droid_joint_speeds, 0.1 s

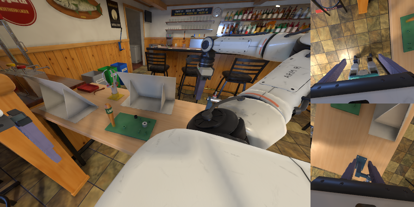R joints 57 138 -67 95 114 -87 -53, 96 -663 1090, -1 0 -100, 25 -97 0, 46. L joints 118 8 -88 90 118 -96 84, 371 -32 1156, 0 0 -100, 0 -100 0, 128. Torso joints 405. Base. Head -66 34. Camera 106 -81 1392, 34 -75 -57, -91 -41 0

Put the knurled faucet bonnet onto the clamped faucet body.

[-0.09, -0.26, 0.16, 0.47, -0.06, 0.17, 0.32, 0.64, 0.00, 0.00, 0.00, 0.00, 0.00, 0.00, 0.00, 0.00, 0.000, 0.000, 0.000, 0.00, 0.00, 0.00]
